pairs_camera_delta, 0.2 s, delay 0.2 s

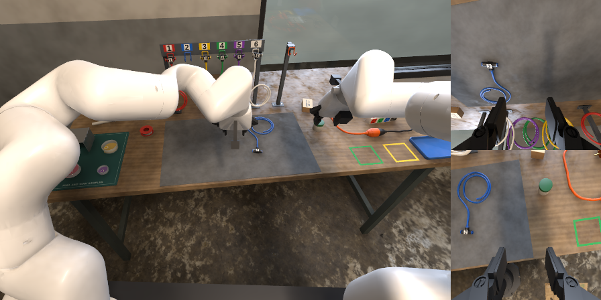R 332 -101 780, 1 32 95, 100 3 -2, 54. L 32 -71 826, 1 37 93, -100 -1 2, 54. Camera 704, 0 -68 -73

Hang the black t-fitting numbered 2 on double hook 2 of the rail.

R: position x=+6 y=-1 z=-2 rotation rx=-0.1 ry=+0.2 rz=+0.0 | L: position x=+82 y=+38 z=+48 rotation rx=-0.1 ry=+0.7 rz=+0.8
